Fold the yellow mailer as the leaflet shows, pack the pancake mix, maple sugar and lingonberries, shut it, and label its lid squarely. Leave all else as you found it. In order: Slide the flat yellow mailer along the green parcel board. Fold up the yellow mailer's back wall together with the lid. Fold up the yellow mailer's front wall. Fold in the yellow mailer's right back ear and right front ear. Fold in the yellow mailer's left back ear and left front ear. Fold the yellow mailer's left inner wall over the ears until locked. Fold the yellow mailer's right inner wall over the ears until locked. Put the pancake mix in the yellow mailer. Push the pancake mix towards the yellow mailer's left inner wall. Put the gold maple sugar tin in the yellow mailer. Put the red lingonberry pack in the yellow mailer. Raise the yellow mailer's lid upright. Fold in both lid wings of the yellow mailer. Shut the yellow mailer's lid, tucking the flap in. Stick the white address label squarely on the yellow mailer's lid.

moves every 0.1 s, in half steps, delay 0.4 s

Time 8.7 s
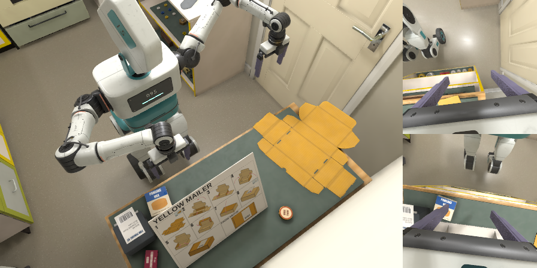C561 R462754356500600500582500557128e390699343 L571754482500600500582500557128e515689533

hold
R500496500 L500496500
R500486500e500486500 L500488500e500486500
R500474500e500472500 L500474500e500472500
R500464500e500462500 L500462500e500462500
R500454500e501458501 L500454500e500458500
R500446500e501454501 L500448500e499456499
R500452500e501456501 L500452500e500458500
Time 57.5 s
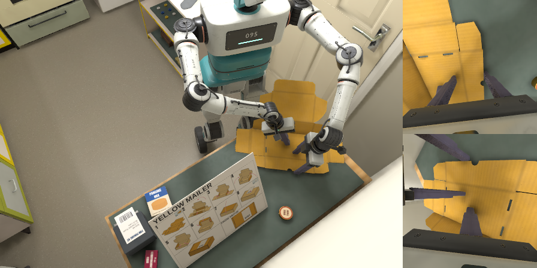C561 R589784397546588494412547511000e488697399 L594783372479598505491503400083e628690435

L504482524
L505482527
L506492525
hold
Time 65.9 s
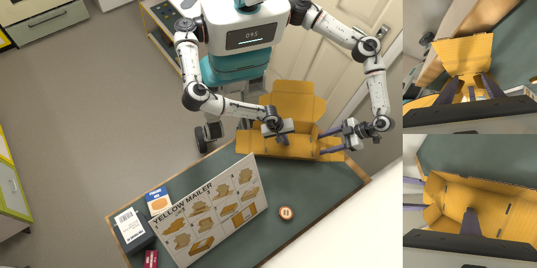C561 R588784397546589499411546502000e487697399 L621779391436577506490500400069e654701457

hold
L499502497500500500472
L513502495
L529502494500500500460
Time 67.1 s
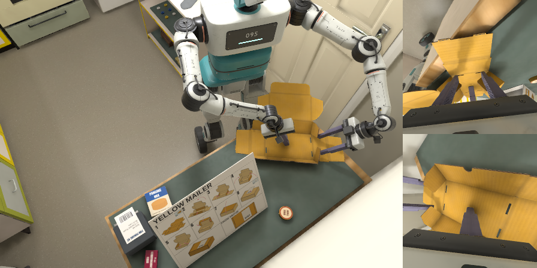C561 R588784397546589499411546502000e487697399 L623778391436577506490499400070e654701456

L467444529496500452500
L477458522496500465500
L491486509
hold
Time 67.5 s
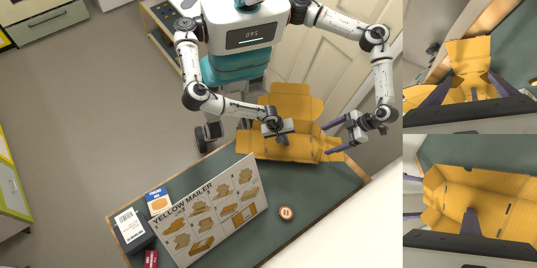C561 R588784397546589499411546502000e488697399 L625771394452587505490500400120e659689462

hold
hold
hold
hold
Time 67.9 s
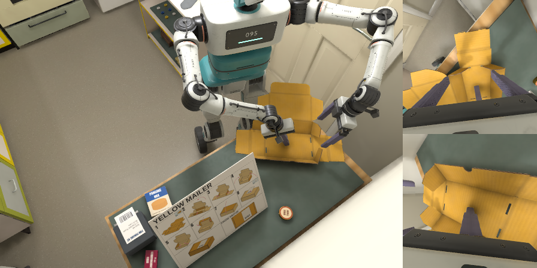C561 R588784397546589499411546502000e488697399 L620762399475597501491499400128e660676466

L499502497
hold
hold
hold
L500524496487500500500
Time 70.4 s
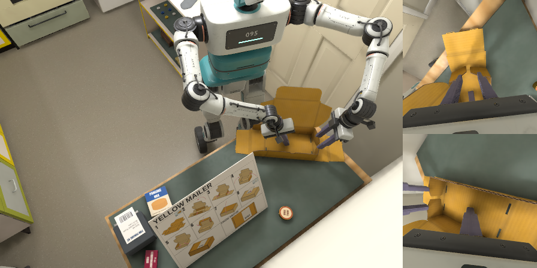C561 R588784397546589499411546502000e488697399 L618771391474597501491499400046e655681458

R454434494507566514540
R440440496509586518540e501426507
R430442498513596519540e508430510 Le495500496
R425454500519596511540e488450508
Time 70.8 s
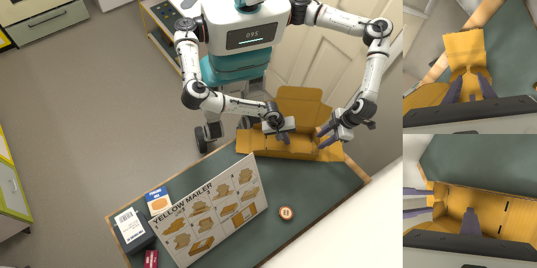C561 R587777395544589495411545512000e487693399 L619771391474597502491499400046e655681458

R424470502521594497540e457472502
R425486505523590484539e432488499
R428492508523586480531
R430502518514568480500
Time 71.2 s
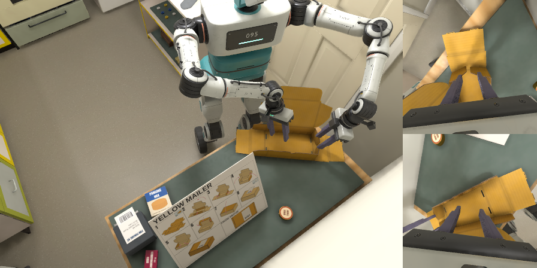C561 R573764395524595480433532567066e486678400 L618771391474596502491499400046e655681458

R436512530502546486500
R464536525496524494500
R498560510
R510558487499502502500
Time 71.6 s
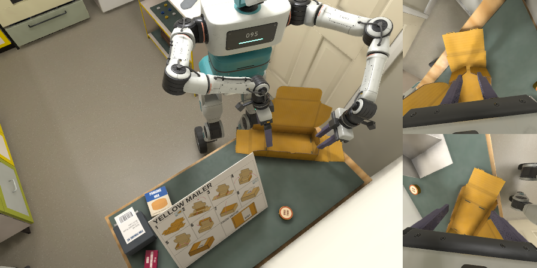C561 R557760397523595480493522597128e473674400 L618771391474597502491499400046e655681458

R508540464e511518496
R505530465515500500500
R504528478534498498486
R504524491535500496500
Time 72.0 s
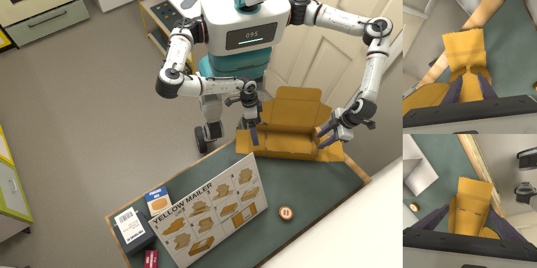C561 R551769401524594474509524597128e466679400 L618771391474597501491499400046e655681458

R506520505524500496465
R512512512512500497500
R515506511504500500460
R519504507500502500490
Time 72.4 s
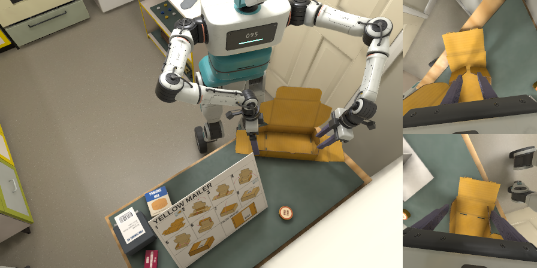C561 R552776395524596489509508599128e466683399 L618771391474597501491499400046e655681458

R524502500500502500490
R537502497500500500490
R548502496500498500492e544502496
R553504496e547500498
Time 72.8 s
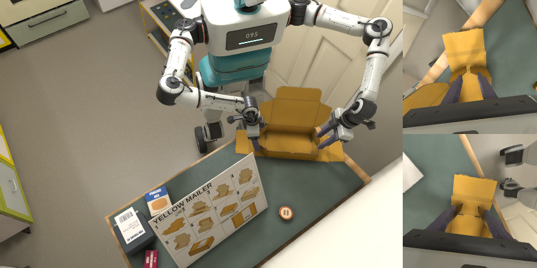C561 R554778398525597498510500600088e466687399 L618771391474597502491499400045e655681458

R552504493499500497503
R543502493
R533500495
R521500497
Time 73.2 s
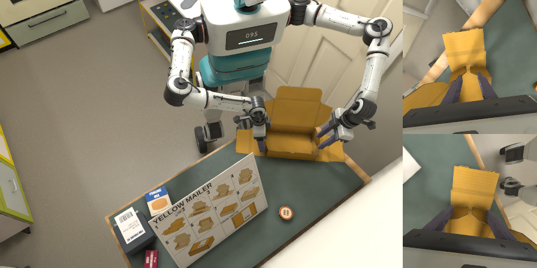C561 R561778398524597498510500600093e472688398 L619771391474597501491499400046e655681458

R510500498499500497490
R492498498499500497490
R471496502499498497490
R448496502500498500483
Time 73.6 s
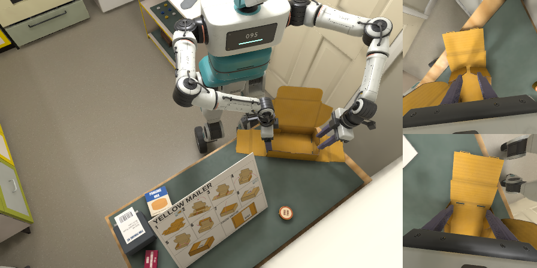C561 R568779397524597498510500599100e480689398 L619771391474597501491499400046e655681458

R437498504502500505511
R426502503504500515500e465482504
R412508504508500526540 L500516504
R405510505510500531540
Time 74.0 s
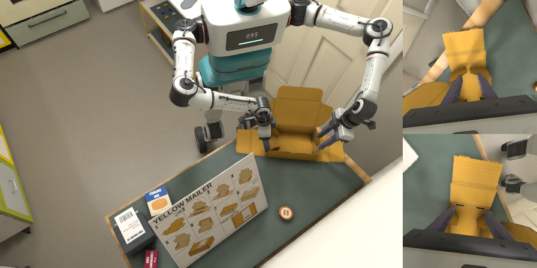C561 R564778397526597498509500600089e477688398 L619771391474597501491499400045e655681458

R407510505510498531540
R437508502506498520540
R476504500503500508500
hold
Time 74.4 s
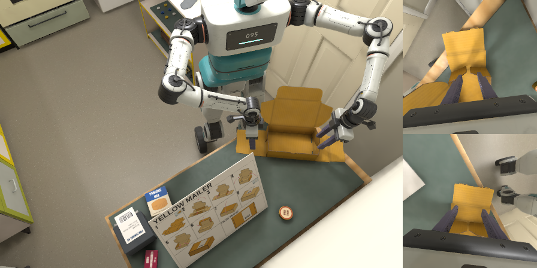C561 R546779398513599501510498599077e468685399 L619771391474597501491499400045e655681458

hold
hold
hold
hold
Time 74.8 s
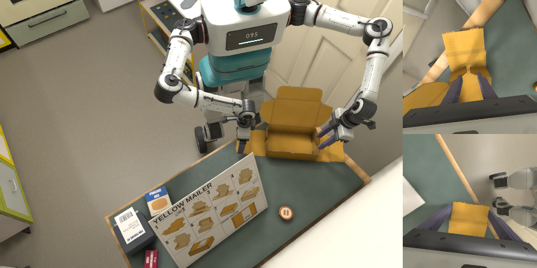C561 R535780399501600505510495599124e465685399 L619771391474597501491499400045e655681458

hold
R501502498
hold
R501502498
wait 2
R504512500
R508520502
R506524501500502500500e510506498
R502524501
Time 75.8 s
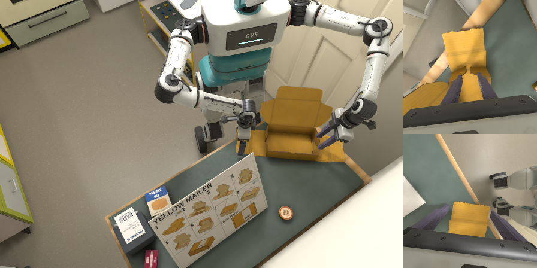C561 R535780399501600505510495599128e465685399 L619771391474597501491499400045e655681458

R500516504
R501506512
R501510512497500501500
R501512507493500501493
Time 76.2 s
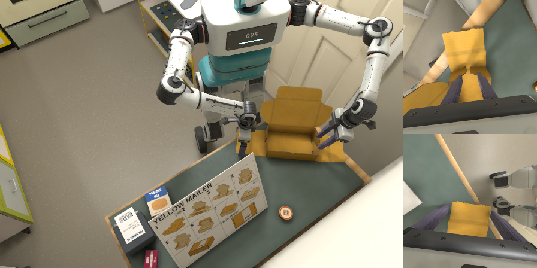C561 R536784399501600505510495599128e467686399 L619771391474597501491499400045e655681458

R501510503
R500508500502498501500
R500506500
hold
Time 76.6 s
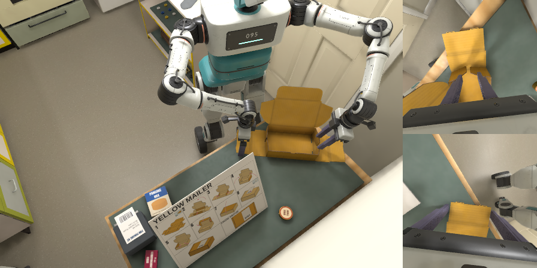C561 R536785400500600500511500599128e468686399 L619771391474597501491499400045e655681458

hold
R502504501
R502494501
R504482502
R506470501503500499500
R511462501
R518454499
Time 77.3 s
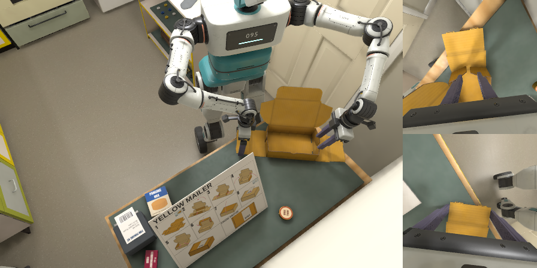C561 R536786400500600499510501599124e469686399 L619771391474597501491499400045e655681458

R528448497e510472502
R541444497e523470502
R551444495e534472503
R561448493
